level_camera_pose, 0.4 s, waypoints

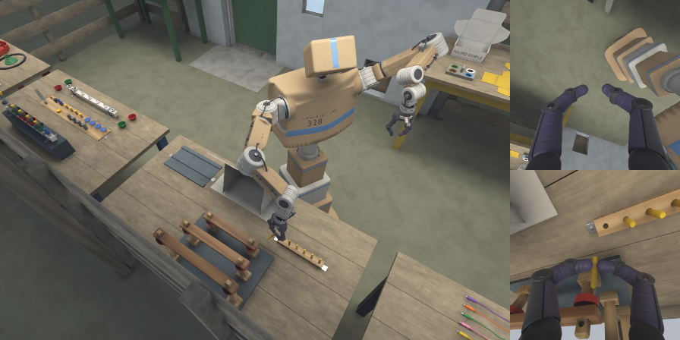R 46 1250 590, -14 99 -2, 55 6 -84, 5, tips 0 -11 130, 0 10 130. L 632 996 975, 5 100 0, -99 5 12, 20, tips 0 19 146, 0 -18 147. Base. Camera 2200, -3 79 61, 100 4 0
R511813398486599498555506416005t500500500i500500500 L658749494505600500401505512020t500500500i500500500 B500500500

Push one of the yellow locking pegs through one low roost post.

R497800401492600501581507442000t500501499i500497498 L658749494505600500401505512021
